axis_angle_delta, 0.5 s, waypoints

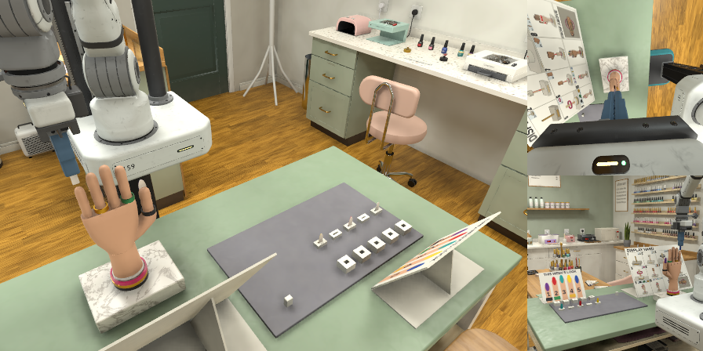R 440 -183 1174, 0 0 -100, -100 1 0, 1. Base. Camera 975 -214 1478, -66 48 -58, 59 81 0

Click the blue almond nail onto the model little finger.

position: 0.1 0.0 -1.8
base: 0.0 0.0 0.0
